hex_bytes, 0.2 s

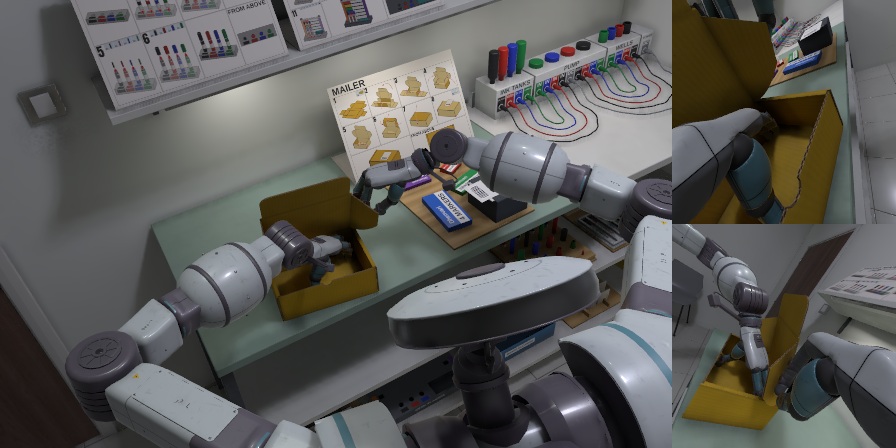R -22 927 1137, -42 91 0, -91 -42 -1, 0, tips 19 45 152, 30 57 151, 6 63 154. L -132 1068 1056, 0 100 3, -43 3 -90, 119, tips 20 29 142, 30 -148 142, 9 -142 145. Base. Camera 1879, -7 64 76, 99 11 0

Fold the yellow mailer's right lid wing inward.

7E77EB7F87FD8067F7FFF80080080080080080080080080080080080080080080000081281E7F38008008007E77E17F4800800800
